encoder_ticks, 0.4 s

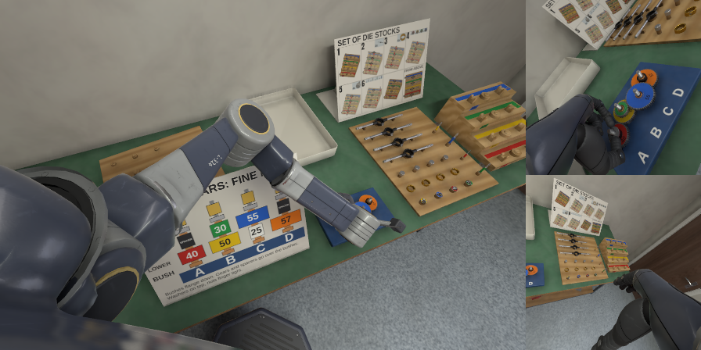R joints 78 80 -45 102 77 -100 13, 432 -402 451, 0 0 -100, 100 0 0, 96, tips 15 -12 123, 21 106 124, 4 106 125, -13 107 122, -28 104 102. L joints -8 69 -120 68 40 -70 120, 481 -47 40, 0 0 -100, -96 -29 0, 8, tips 18 -30 107, 18 -62 108, 7 -45 63, -10 -43 57, -22 -42 51. Torso joints 738. Base. Head 24 56. Camera 99 26 738, 52 23 -83, 40 -92 0
2940,2958,1541,3208,2921,905,2196,96,15,-12,123,21,106,124,4,106,125,-13,107,122,-28,104,102,1957,2838,688,2826,2506,1253,3418,8,18,-30,107,18,-62,108,7,-45,63,-10,-43,57,-22,-42,51,738,0,0,2048,2316,2681

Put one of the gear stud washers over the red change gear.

2940,2958,1541,3209,2921,905,2196,96,15,-12,123,21,106,124,4,106,125,-13,107,122,-28,104,102,1956,2837,688,2824,2506,1252,3419,10,18,-28,107,18,-64,108,7,-45,63,-10,-43,57,-22,-42,51,738,0,0,2048,2316,2680
